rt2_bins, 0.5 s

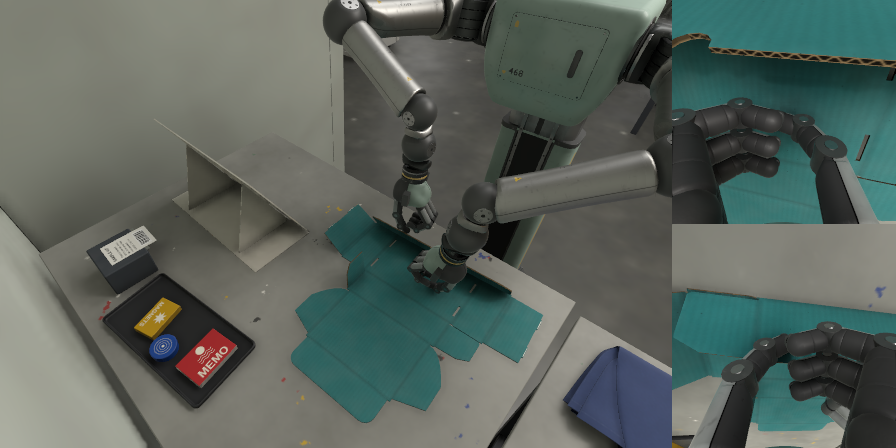R 464 -105 863, 14 8 -99, -25 97 5, 0, tips 0 0 145, 23 11 108, 0 12 109, -23 11 108. L 542 28 815, -8 -20 -98, -1 98 -20, 0, tips 0 -2 142, 23 -11 108, 0 -11 108, -23 -11 108. Base. Camera 1096 234 1583, -52 -48 -71, -66 75 -3

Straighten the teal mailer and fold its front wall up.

0 89 118 122 112 150 170 255 128 127 128 128 128 128 128 128 128 128 128 128 128 128 128 128 128 128 201 128 128 128 128 128 128 128 128 128 128 128 128 128 128 128
